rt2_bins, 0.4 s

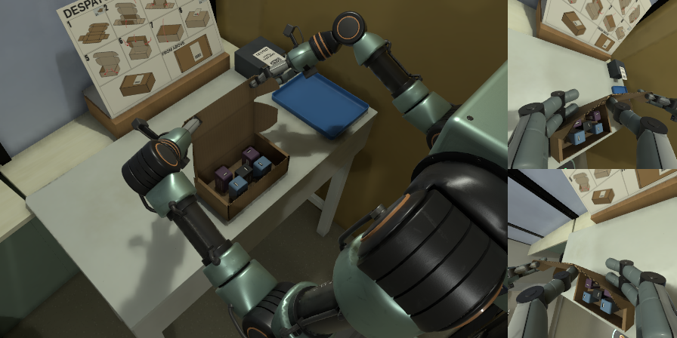R 595 -103 228, 49 65 -58, 22 -74 -64, 39, tips 0 -29 146, 12 27 147, -12 27 147. L 594 132 229, 51 -64 -58, -21 -74 63, 38, tips 0 28 146, 12 -27 147, -12 -27 147. Base. Camera 72 476 926, 41 -44 -80, -71 -70 3

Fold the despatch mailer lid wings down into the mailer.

0 119 131 128 173 209 69 177 128 129 127 128 128 128 128 128 128 119 125 128 79 208 184 180 128 128 128 128 128 128 128 128 128 128 128 128
